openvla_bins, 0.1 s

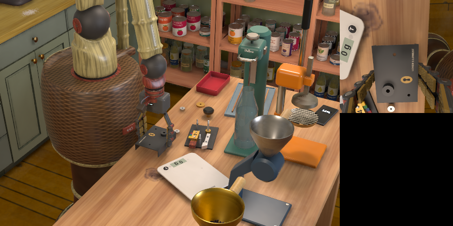R -47 86 1873, 1 84 54, -89 -24 40, 89. Camera 1116, -1 -85 -53

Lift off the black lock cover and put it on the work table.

128 132 130 128 129 128 163
